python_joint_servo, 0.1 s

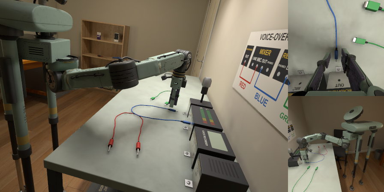R joints 40 107 -83 84 107 -99 69, 778 44 48, 0 0 -100, 37 93 0, 32. Torso joints 563. Base. Camera 533 -769 381, 10 93 -36, 99 -5 14
arm.servo_j([0.693, 1.870, -1.448, 1.475, 1.859, -1.720, 1.200])
arm.gripper.move(0.032)
torso.move(0.563)
base.move(0.000, 0.000, 0.000)

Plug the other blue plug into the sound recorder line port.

arm.servo_j([0.695, 1.868, -1.455, 1.480, 1.859, -1.711, 1.200])
